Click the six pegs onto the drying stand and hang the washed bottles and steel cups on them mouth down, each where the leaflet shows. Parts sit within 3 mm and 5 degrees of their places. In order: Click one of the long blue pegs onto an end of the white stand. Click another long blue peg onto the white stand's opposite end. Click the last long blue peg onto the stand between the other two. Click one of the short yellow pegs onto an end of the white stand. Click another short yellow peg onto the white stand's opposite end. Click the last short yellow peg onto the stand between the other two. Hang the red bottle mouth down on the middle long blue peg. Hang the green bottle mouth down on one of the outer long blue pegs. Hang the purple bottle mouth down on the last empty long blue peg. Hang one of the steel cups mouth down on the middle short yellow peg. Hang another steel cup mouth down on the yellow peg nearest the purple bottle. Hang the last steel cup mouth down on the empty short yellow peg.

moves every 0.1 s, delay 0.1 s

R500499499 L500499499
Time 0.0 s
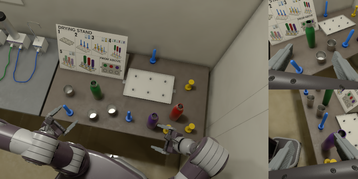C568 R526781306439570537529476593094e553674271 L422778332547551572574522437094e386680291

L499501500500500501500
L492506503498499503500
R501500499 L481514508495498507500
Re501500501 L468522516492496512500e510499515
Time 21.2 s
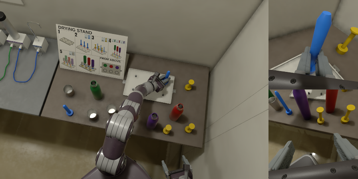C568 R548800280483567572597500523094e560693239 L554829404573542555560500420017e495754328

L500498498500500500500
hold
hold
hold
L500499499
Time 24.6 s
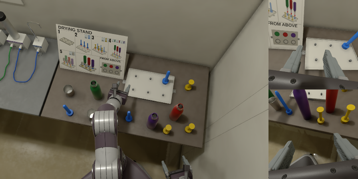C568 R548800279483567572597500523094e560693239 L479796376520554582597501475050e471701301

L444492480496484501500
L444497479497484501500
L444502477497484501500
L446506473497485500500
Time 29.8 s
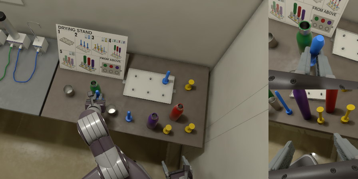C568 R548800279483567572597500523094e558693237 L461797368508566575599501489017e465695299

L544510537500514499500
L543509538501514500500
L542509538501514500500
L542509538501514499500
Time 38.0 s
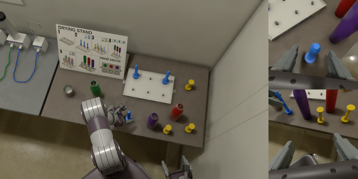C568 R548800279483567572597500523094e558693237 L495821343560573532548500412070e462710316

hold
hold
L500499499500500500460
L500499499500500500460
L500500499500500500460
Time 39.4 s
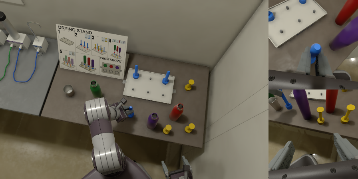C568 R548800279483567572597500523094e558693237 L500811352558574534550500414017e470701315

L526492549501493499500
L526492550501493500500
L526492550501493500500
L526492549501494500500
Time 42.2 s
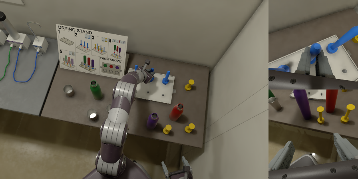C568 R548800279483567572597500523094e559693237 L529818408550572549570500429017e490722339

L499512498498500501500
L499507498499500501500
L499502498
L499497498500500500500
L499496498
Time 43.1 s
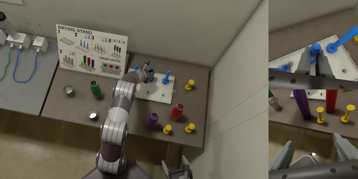C568 R548800280483567572597500523094e558693236 L529818408550572549570500429017e489721338

hold
hold
hold
L500499499
hold
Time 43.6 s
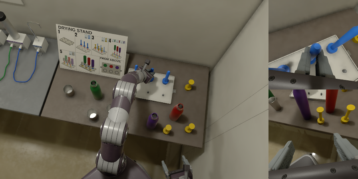C568 R548800280483567572597500523094e558693237 L529818408550572549570500429017e490721338

hold
hold
L500499498501500500533
L500498498
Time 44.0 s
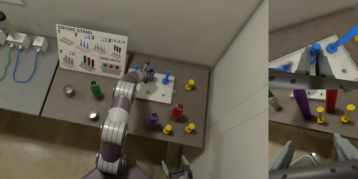C568 R548800280483567572597500523094e558693237 L529818408550572549570500429038e490721338

L499496498500500500500
hold
hold
hold
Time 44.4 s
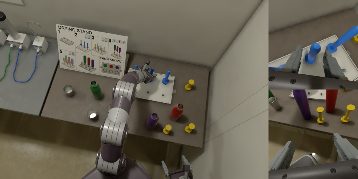C568 R548800280483567572597500523094e558693237 L529817407550572549570500429050e490721338

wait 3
L496494494
L490486487
L489479477
L493476467
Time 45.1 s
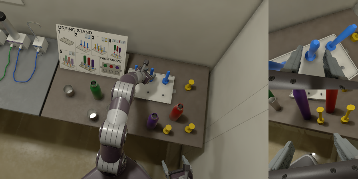C568 R548800280483567572597500523094e558693237 L525812401550571549570500429050e488715334

L508483465
L528494470
L541505477
L546509483
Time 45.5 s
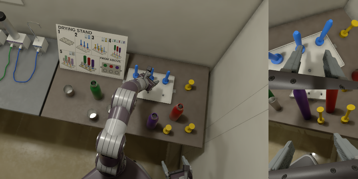C568 R548800279483567572597500523094e558693237 L535810391550572549570500429050e492711325

L548510487501503499500
L549510489502508497500
L549509492503512496500
L550508496504515495500
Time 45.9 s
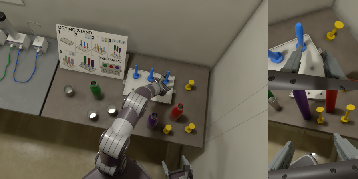C568 R548800279483567572597500523094e558693237 L558815386558568545561500421050e502719324

L548508499504515495500
L542510501503515495500
L533511502502513495500
L523512503502510496500
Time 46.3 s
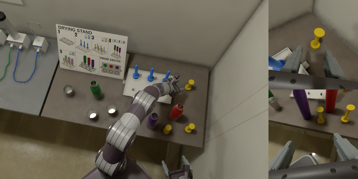C568 R548800279483567572597500523094e558693237 L574819387569563536546500411050e510728330

L513508503501506497500
L505503501
hold
hold
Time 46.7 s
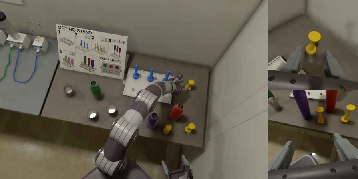C568 R548800279483567572597500523094e558693237 L577822388572561532541500409050e511732332

hold
hold
L500498500
L500498501
hold
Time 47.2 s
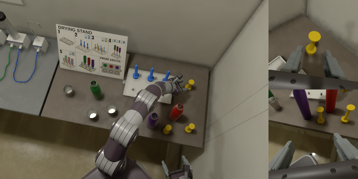C568 R548800279483567572597500523094e558693237 L577821388572561532541500409050e511732332

L499499499
hold
L499499499500500500520
L503502500
L507507502
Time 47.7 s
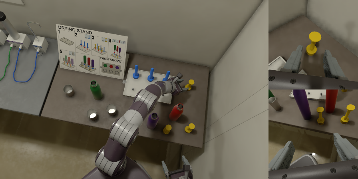C568 R548800279483567572597500523094e558693237 L578822388572561532541500409070e511733332

L512513505
L516516507501500500500
L517518507
L516517507
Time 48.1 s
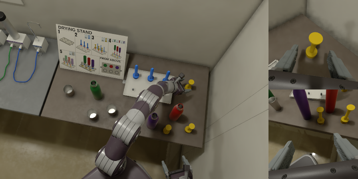C568 R548800279483567572597500523094e558693237 L583828391572562532541500409070e515742334

L513513505
L510510504
L506506502
hold
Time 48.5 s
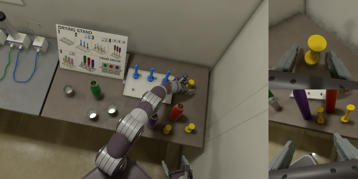C568 R548800279483567572597500523094e558693237 L588834393572562532541500409070e518749336

hold
L500498499500500500460
L500498499500500500460
L500499499500500500460
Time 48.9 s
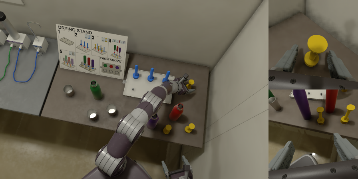C568 R548800279483567572597500523094e558693237 L589834394572562532541500409037e518749336

L499499499500500500463
hold
hold
hold
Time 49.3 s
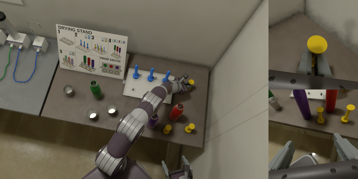C568 R548800279483567572597500523094e558693237 L589834394572562532541500409013e518749336

L499491498
L497479498
L487471495
L472472490500499500500
L461477485500498500500
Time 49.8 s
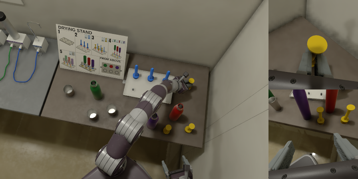C568 R548800280483567572597500523094e558693237 L585826393572561533542500409013e514738334

L454484483500498500500
L452490482500498500500
L451491483500498500500
L454493483
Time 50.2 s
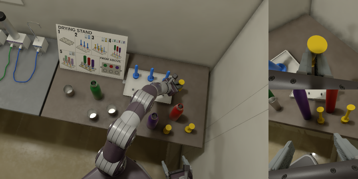C568 R548800279483567572597500523094e558693237 L566819386571561536545500411013e503727329

L458495484499499501500
L467501488499499501500
L479510492500499500500
L490512495500499500500
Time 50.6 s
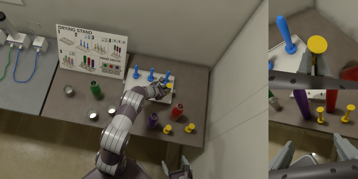C568 R548800279483567572597500523094e558693237 L549820381570561537547500412013e496724328

L496506498
hold
hold
hold
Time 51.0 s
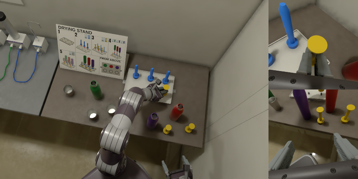C568 R548800280483567572597500523094e558693237 L548822380569562537547500412013e495725328

hold
L500505499
L499511499
L499514499
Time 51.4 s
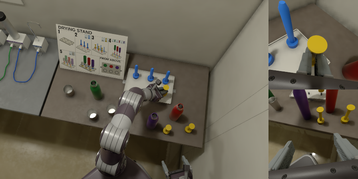C568 R548800279483567572597500523094e558693237 L548825380570562537547500412013e496727329

L499513499
L499511499
L499510498
L499509499
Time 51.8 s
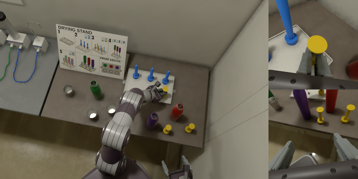C568 R548800279483567572597500523094e558693237 L548829380570561537547500412013e496731330

L500513499
L500515499
L500518499
L500518500
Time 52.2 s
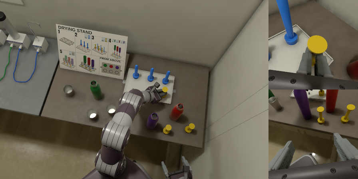C568 R548800279483567572597500523094e559693237 L548830380571559538547500412013e496734331

hold
hold
L500510499
L500506499499500502500
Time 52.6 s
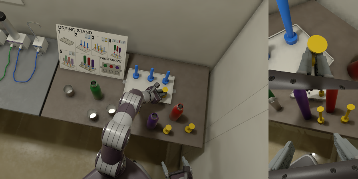C568 R548800279483567572597500523094e559693237 L548830380571560538547500412013e496734331

L500501499
L500497499
L500496499500500500500
hold
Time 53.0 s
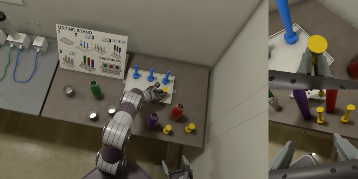C568 R548800280483567572597500523094e558693237 L548830380570561537547500412013e496732331

hold
hold
L500498498500500500500
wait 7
L500499499500500500540
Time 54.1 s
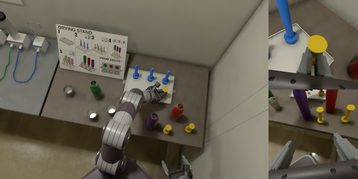C568 R548800280483567572597500523094e558693237 L548830380570561537547500412013e496732331

L500498499500500500540
L499497498500500500531
L499497498
L499498499
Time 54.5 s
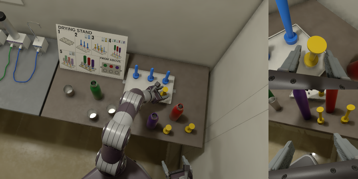C568 R548800279483567572597500523094e558693237 L548829380570561537547500412056e496732330

hold
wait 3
L495494496
L487487492
L479479487501500500500
